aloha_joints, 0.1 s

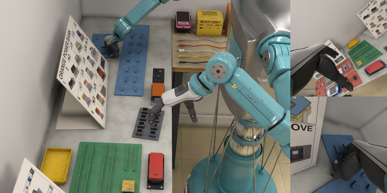R joints 81 34 -113 59 58 -60 103, 591 -381 823, -5 6 -100, 53 -84 -8, 11, tips 17 28 106, 17 66 107, 6 44 74. L joints 11 83 27 124 82 -89 31, 394 409 1179, 0 0 -100, -100 0 0, 96, tips 15 12 123, 21 -106 124, 4 -106 125. Torso joints 352. Base. Camera 518 1210 1997, -4 -74 -67, -100 5 1
[0.187, 1.440, 0.467, 2.168, 1.427, -1.559, 0.534, 1.00, 0.015, 0.012, 0.123, 0.021, -0.106, 0.124, 0.004, -0.106, 0.125, 1.414, 0.593, -1.978, 1.023, 1.013, -1.041, 1.803, 0.12, 0.017, 0.028, 0.106, 0.017, 0.066, 0.107, 0.006, 0.044, 0.074, 0.352, 0.000, 0.000, 0.000]

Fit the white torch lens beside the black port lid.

[0.187, 1.440, 0.467, 2.168, 1.427, -1.558, 0.534, 1.00, 0.015, 0.012, 0.123, 0.021, -0.106, 0.124, 0.004, -0.106, 0.125, 1.408, 0.589, -1.977, 1.016, 1.010, -1.036, 1.805, 0.12, 0.017, 0.029, 0.106, 0.017, 0.065, 0.108, 0.006, 0.044, 0.074, 0.352, 0.000, 0.000, 0.000]
